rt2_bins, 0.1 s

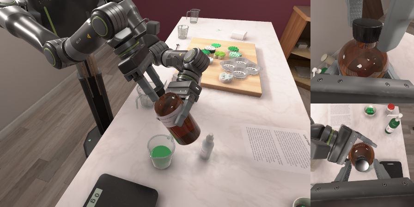R 721 129 319, 43 35 -83, 75 -65 11, 56. L 767 145 237, 45 -74 -51, -85 -16 -51, 85. Camera 1058 -41 613, -67 32 -67, 46 89 -3

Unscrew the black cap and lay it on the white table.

0 128 128 128 128 128 128 218 128 128 128 128 128 128 80
